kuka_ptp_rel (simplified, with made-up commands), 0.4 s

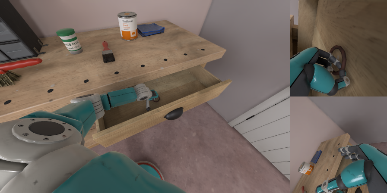R joints 34 68 12 128 -90 53 -65, 333 -160 1202, 30 95 7, 91 -26 -31, 63, tips 10 -8 81, 14 69 82, 3 70 83, -8 70 80, -19 69 68. L joints 37 42 -52 84 33 -43 1, 412 182 790, 17 25 -95, -83 56 0, 0, tips 11 -22 71, 13 -33 72, 4 -29 42, -6 -29 37, -15 -28 33. Torso joints 363. Camera 103 39 1247, 53 33 -79, 53 -85 0

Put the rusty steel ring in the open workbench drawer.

R: PTP_REL {A1 -0.04, A2 0.00, A3 0.05, A4 0.03, A5 0.00, A6 0.01, A7 0.01}
L: GRIP(8.3)
L: SET_thumb({thumb_x -3.0, thumb_y 15.1, thumb_z 3.4})
L: SET_index({index_x -3.0, index_y -17.1, index_z 6.8})
L: SET_middle({middle_x 0.0, middle_y 0.0, middle_z 1.0})
